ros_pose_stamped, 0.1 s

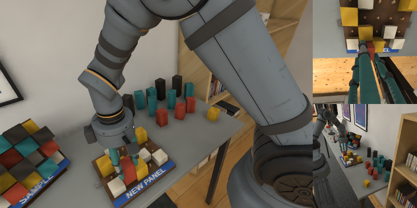R 404 299 113, 0 0 -100, 67 -74 0, 52. Base. Camera 89 398 557, 65 -49 -57, -63 -77 -5
pose: {position: {x: 0.4040, y: 0.2989, z: 0.1128}, orientation: {x: -0.934, y: -0.358, z: -0.003, w: 0.002}}
gripper: {position: 0.0515}
base: {forward: 0.0000, left: 0.0000, turn_left: 0.000}

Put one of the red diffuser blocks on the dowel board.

pose: {position: {x: 0.4047, y: 0.2996, z: 0.1038}, orientation: {x: -0.934, y: -0.358, z: -0.004, w: 0.002}}
gripper: {position: 0.0320}
base: {forward: -0.0001, left: 0.0000, turn_left: 0.000}
